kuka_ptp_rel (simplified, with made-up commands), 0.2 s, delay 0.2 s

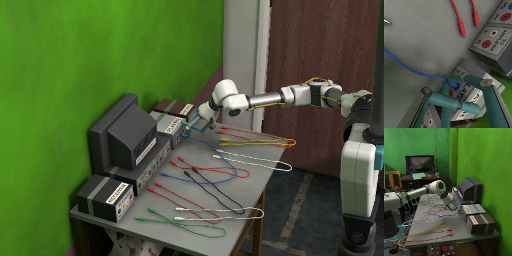R joints 62 53 -65 98 48 -64 42, 759 -321 46, 56 4 -83, 83 6 56, 33, tips 0 53 154, 9 1 198, -7 -2 197. Torso joints 292. Base. Camera -83 1517 1454, 34 -76 -56, -92 -40 -1

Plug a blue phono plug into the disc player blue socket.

PTP_REL {A1 0.90, A2 -1.51, A3 0.00, A4 -2.69, A5 0.61, A6 0.16, A7 -1.46}
GRIP(37.4)
